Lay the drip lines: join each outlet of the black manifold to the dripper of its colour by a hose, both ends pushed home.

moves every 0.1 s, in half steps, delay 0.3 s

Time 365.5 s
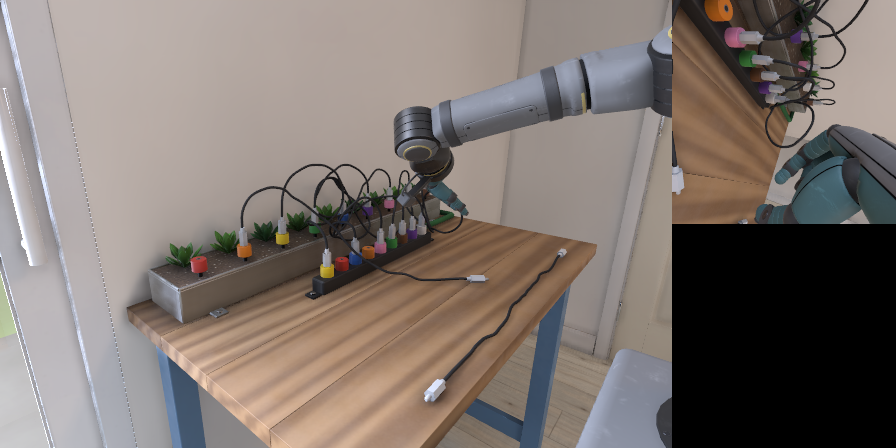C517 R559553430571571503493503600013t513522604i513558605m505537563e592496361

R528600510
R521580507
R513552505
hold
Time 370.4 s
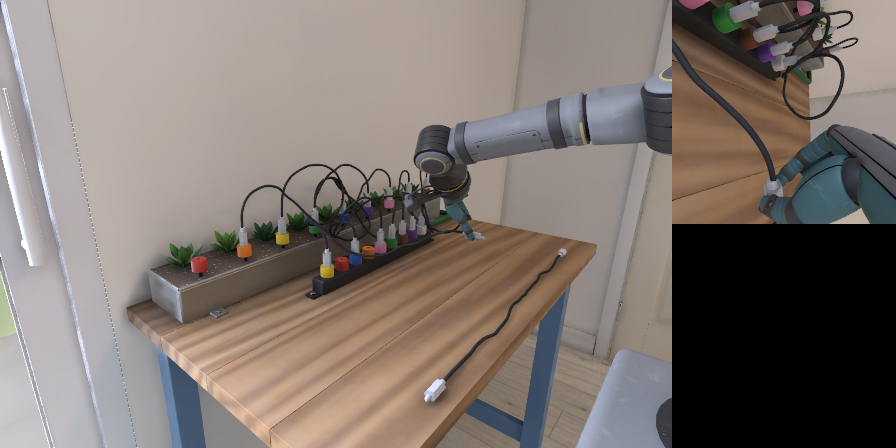C517 R564562436546588489519503598003t514529604i513551605m505538552e596503363

R460454501517520544500e520498492
R458458500517520542500e520502492
R456464500517522542500
R453470501519522543500
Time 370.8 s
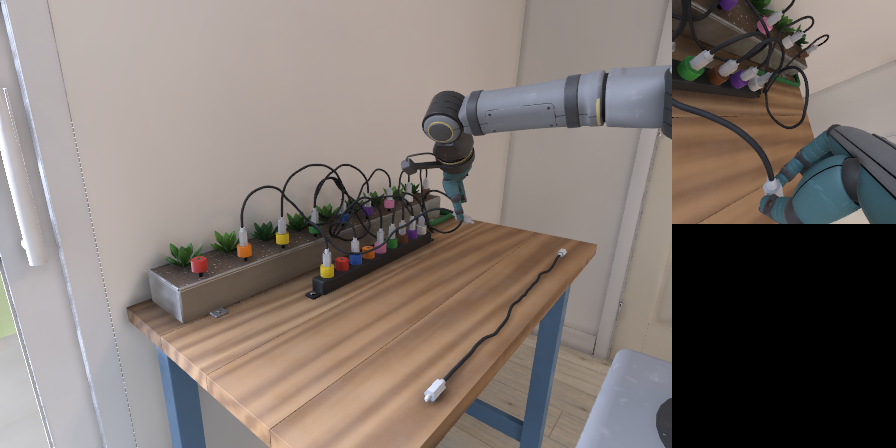C517 R557552437519598492531502595003t513529604i513551605m505538552e600500360

R451476502519520543500
R448484503522520541500
R444492504522520541500
R443504506524520540500e507522504
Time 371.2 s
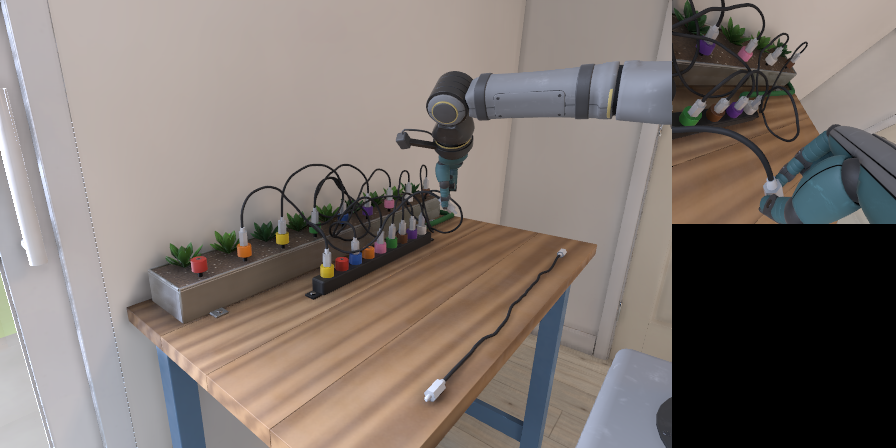C517 R551547437499600500540501592003t513529604i513551605m505538552e602500359

R443514506524520540500e503532510
R444526510527520539500e503534510
R445534513527522539500e495538513
R442542514528522537500
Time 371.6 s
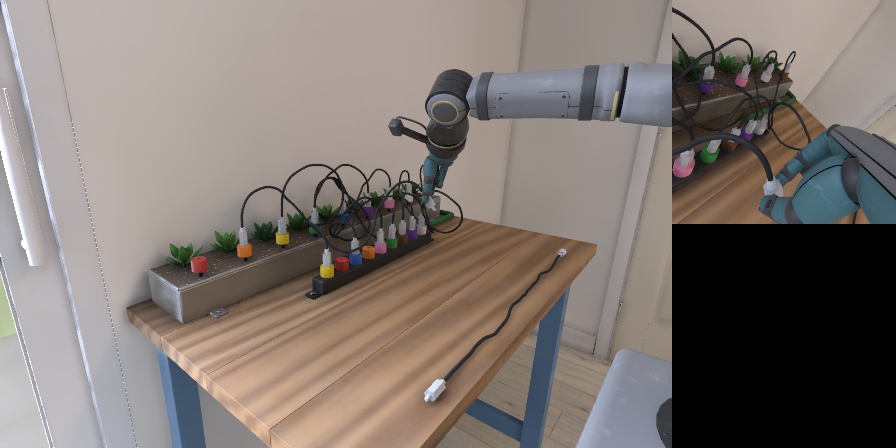C517 R541546438475596514551500586003t513529604i513551605m505538552e604503360

R439546517529520538500
R435550524530520536500
R433552534529518533500
R436554539521514524500
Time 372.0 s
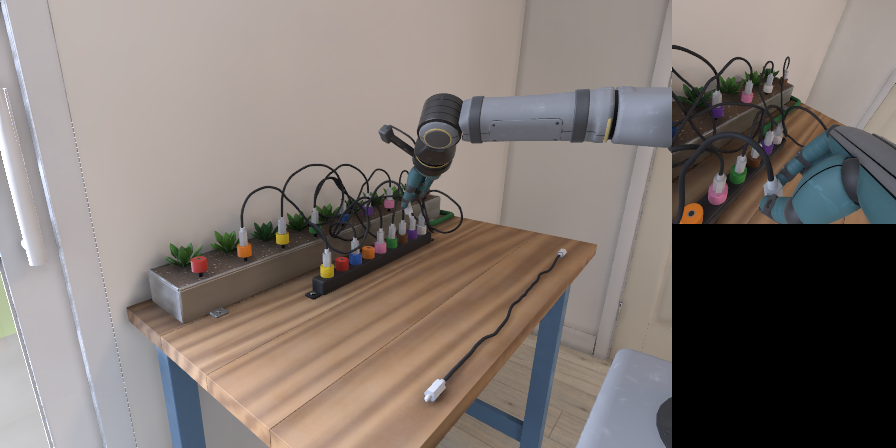C517 R533550440461588529559500580003t513529604i513551605m505538552e603507361

R445558543514510515500t501511496i501489496
R461556533508506509500t501510497i501490497
R476550521t501511496i502489496
R490534509t501510497i502490497
